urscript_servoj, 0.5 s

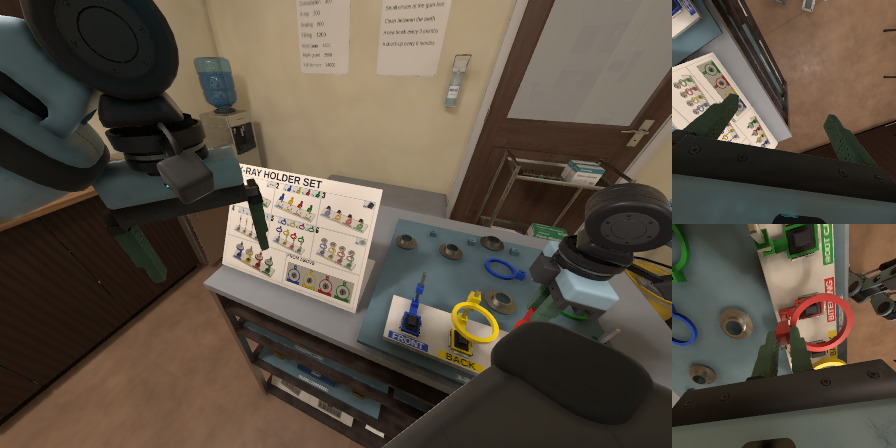R joints 90 121 -67 140 99 -82 -19, 222 -473 989, 0 0 -100, -64 77 0, 15. L joints 123 9 -66 91 101 -115 86, 432 5 1161, 0 0 -100, 0 100 0, 110. Torso joints 431. Base. Camera 178 -40 1357, 72 -37 -59, -45 -89 0
servoj([1.5627, 2.1125, -1.1740, 2.4379, 1.7297, -1.4277, -0.3371]) # right
rq_move(219) # right
servoj([2.1544, 0.1590, -1.1486, 1.5817, 1.7561, -2.0094, 1.5000]) # left
rq_move(0) # left
set_torso([0.431])
set_base([0.000, 0.000, 0.0000])

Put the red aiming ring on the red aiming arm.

servoj([1.5614, 2.1124, -1.1780, 2.4399, 1.7259, -1.4228, -0.3354]) # right
rq_move(194) # right
